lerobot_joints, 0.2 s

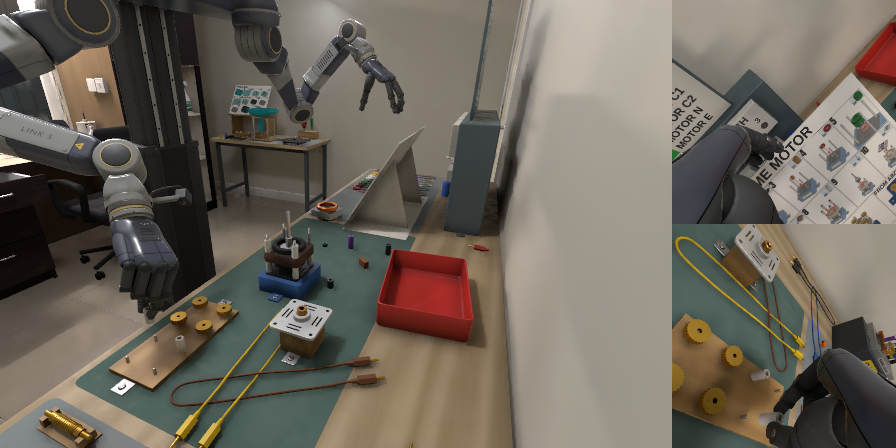R joints 94 58 -135 114 -5 -60 54, 366 -319 873, 1 -34 -94, 100 2 0, 1, tips 15 34 124, 16 56 126, 6 45 63, -10 42 56, -22 41 51. L joints 103 55 -51 115 72 -98 -8, 331 448 1134, 0 0 -100, -100 0 0, 96, tips 15 12 123, 21 -106 124, 4 -106 125, -13 -107 122, -28 -104 102. Torso joints 685. Base. Camera 855 -502 1202, -53 75 -39, 81 59 2
{"right_j1.pos": 94.3, "right_j2.pos": 57.5, "right_j3.pos": -135.0, "right_j4.pos": 113.9, "right_j5.pos": -5.3, "right_j6.pos": -59.8, "right_j7.pos": 54.3, "right_grip.pos": 1, "right_thumb_x.pos": 15.5, "right_thumb_y.pos": 34.3, "right_thumb_z.pos": 124.4, "right_index_x.pos": 16.0, "right_index_y.pos": 55.8, "right_index_z.pos": 125.7, "right_middle_x.pos": 6.3, "right_middle_y.pos": 45.1, "right_middle_z.pos": 63.0, "right_ring_x.pos": -10.0, "right_ring_y.pos": 42.4, "right_ring_z.pos": 56.1, "right_little_x.pos": -21.7, "right_little_y.pos": 41.4, "right_little_z.pos": 51.1, "left_j1.pos": 103.2, "left_j2.pos": 55.3, "left_j3.pos": -51.4, "left_j4.pos": 114.9, "left_j5.pos": 71.8, "left_j6.pos": -98.4, "left_j7.pos": -8.0, "left_grip.pos": 100, "left_thumb_x.pos": 15.0, "left_thumb_y.pos": 12.0, "left_thumb_z.pos": 123.1, "left_index_x.pos": 21.1, "left_index_y.pos": -105.7, "left_index_z.pos": 124.2, "left_middle_x.pos": 4.0, "left_middle_y.pos": -106.2, "left_middle_z.pos": 125.3, "left_ring_x.pos": -12.5, "left_ring_y.pos": -106.9, "left_ring_z.pos": 121.5, "left_little_x.pos": -28.1, "left_little_y.pos": -104.4, "left_little_z.pos": 102.2, "t1.pos": 684.9, "forward.pos": 0.0, "left.pos": 0.0, "turn_left.pos": 0.0}

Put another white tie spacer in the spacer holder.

{"right_j1.pos": 94.1, "right_j2.pos": 56.2, "right_j3.pos": -135.6, "right_j4.pos": 111.9, "right_j5.pos": -6.5, "right_j6.pos": -59.0, "right_j7.pos": 54.8, "right_grip.pos": 0, "right_thumb_x.pos": 17.7, "right_thumb_y.pos": 46.4, "right_thumb_z.pos": 121.1, "right_index_x.pos": 17.8, "right_index_y.pos": 43.7, "right_index_z.pos": 121.2, "right_middle_x.pos": 6.3, "right_middle_y.pos": 45.0, "right_middle_z.pos": 62.8, "right_ring_x.pos": -10.5, "right_ring_y.pos": 41.9, "right_ring_z.pos": 56.6, "right_little_x.pos": -21.0, "right_little_y.pos": 40.5, "right_little_z.pos": 51.7, "left_j1.pos": 103.2, "left_j2.pos": 55.3, "left_j3.pos": -51.5, "left_j4.pos": 114.9, "left_j5.pos": 71.8, "left_j6.pos": -98.3, "left_j7.pos": -8.0, "left_grip.pos": 100, "left_thumb_x.pos": 15.0, "left_thumb_y.pos": 12.0, "left_thumb_z.pos": 123.1, "left_index_x.pos": 21.1, "left_index_y.pos": -105.7, "left_index_z.pos": 124.2, "left_middle_x.pos": 4.0, "left_middle_y.pos": -106.2, "left_middle_z.pos": 125.3, "left_ring_x.pos": -12.5, "left_ring_y.pos": -106.9, "left_ring_z.pos": 121.5, "left_little_x.pos": -28.1, "left_little_y.pos": -104.4, "left_little_z.pos": 102.2, "t1.pos": 684.8, "forward.pos": 0.1, "left.pos": -0.1, "turn_left.pos": 0.0}
